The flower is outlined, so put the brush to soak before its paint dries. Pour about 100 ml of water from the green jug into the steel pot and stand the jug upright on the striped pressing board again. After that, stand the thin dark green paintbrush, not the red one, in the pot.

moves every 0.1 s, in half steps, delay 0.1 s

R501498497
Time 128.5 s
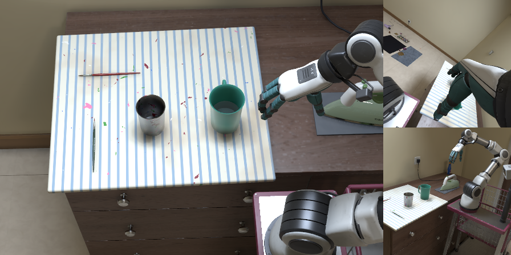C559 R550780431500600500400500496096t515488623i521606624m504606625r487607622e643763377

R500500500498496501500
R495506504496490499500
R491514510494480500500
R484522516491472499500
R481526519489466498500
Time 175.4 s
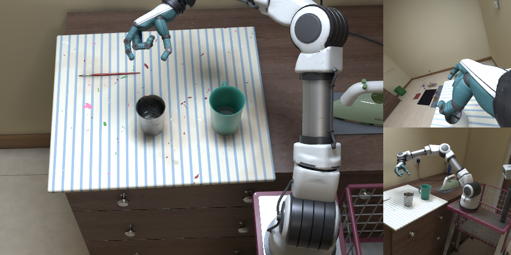C559 R469814492499547412400500501043t515507619i515587620m506543574r490540566e567769477

hold
hold
hold
hold
hold
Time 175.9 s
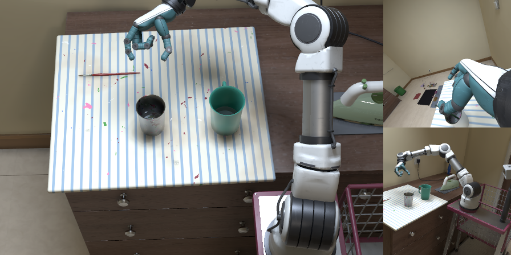C559 R469814492499547412400500501043t515507619i515587620m506543574r490540566e567769477

done
